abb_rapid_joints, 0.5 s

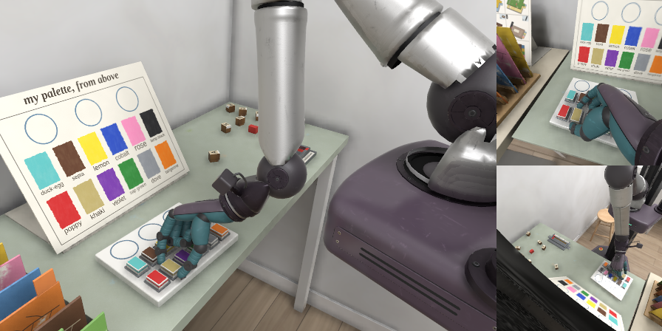R joints -10 61 18 134 -11 -56 24, 346 257 33, -10 54 -83, 98 18 0, 20, tips 15 23 124, 15 71 126, 7 45 63, -10 42 56, -22 42 51. Torso joints 739. Base. Camera -51 503 496, 60 -62 -50, -69 -72 6
MoveAbsJ [-9.8,60.5,17.6,133.8,-11.3,-55.7,24.2], vmax, fine, tool0;
g_MoveTo 19.8;
Set_thumb [14.8,22.8,124.3];
Set_index [14.8,70.6,125.5];
Set_middle [6.7,44.6,62.7];
Set_ring [-9.8,41.7,56.4];
Set_little [-21.8,41.6,50.7];
Set_torso [738.7];
Set_base [0.0,0.0,0.0];

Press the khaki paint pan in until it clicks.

MoveAbsJ [-8.4,54.4,19.4,135.8,-10.7,-48.2,26.7], vmax, fine, tool0;
g_MoveTo 20.3;
Set_thumb [14.9,23.0,124.3];
Set_index [14.8,71.6,125.5];
Set_middle [6.8,43.4,72.1];
Set_ring [-9.7,38.9,62.3];
Set_little [-20.9,39.2,57.7];
Set_base [0.1,0.0,0.0];
